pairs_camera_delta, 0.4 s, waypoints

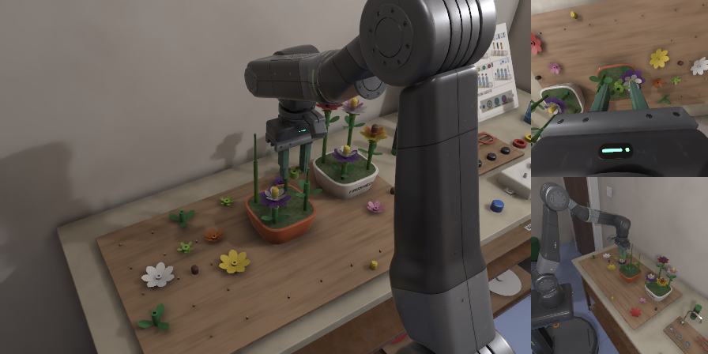R 59 -17 947, 0 80 61, -88 28 -37, 36. Base. Camera 794, 0 -80 -60

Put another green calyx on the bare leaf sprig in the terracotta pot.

position x=+34 y=-30 z=+38 rotation rx=-0.2 ry=-0.3 rz=-0.2 grip=-2 | base forward=+0 left=+0 turn_left=+0.0
